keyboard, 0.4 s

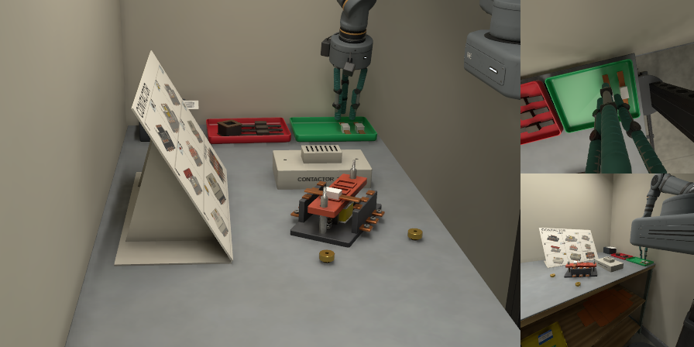R 218 527 1807, -2 98 21, 82 -10 56, 27. Base. Camera 1427, 0 36 93, 100 -1 0

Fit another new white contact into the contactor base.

> d3 f10 s2
